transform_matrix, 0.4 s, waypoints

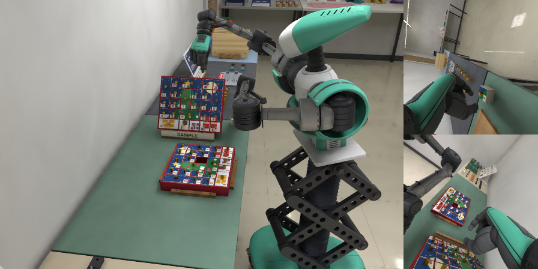R 441 -261 317, -1 0 -100, 36 93 0, 9, tips 15 30 124, 16 64 125, 7 43 74, -10 40 66, -21 39 59. L 278 -333 94, 40 -29 -87, 59 80 1, 10, tips 15 -29 125, 15 -65 126, 6 -44 74, -10 -40 66, -21 -40 59. Base. Camera 600 1300 826, -8 -88 -46, -100 10 0
right matrix: -0.933 0.360 -0.008 0.441 0.360 0.933 0.004 -0.261 0.009 0.001 -1.000 0.317; gripper: 0.009; thumb: 0.015 0.030 0.124; index: 0.016 0.064 0.125; middle: 0.007 0.043 0.074; ring: -0.010 0.040 0.066; little: -0.021 0.039 0.059
left matrix: -0.696 0.593 0.404 0.278 0.518 0.805 -0.289 -0.333 -0.497 0.008 -0.868 0.094; gripper: 0.010; thumb: 0.015 -0.029 0.125; index: 0.015 -0.065 0.126; middle: 0.006 -0.044 0.074; ring: -0.010 -0.040 0.066; little: -0.021 -0.040 0.059
base: 0.000 0.000 0.000

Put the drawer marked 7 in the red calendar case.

right matrix: -0.939 0.345 -0.008 0.441 0.345 0.939 0.008 -0.260 0.011 0.005 -1.000 0.317; thumb: 0.015 0.029 0.124; index: 0.015 0.062 0.125; middle: 0.006 0.043 0.074
left matrix: -0.665 0.623 0.411 0.278 0.532 0.782 -0.324 -0.363 -0.523 0.003 -0.852 0.089; ring: -0.010 -0.041 0.065
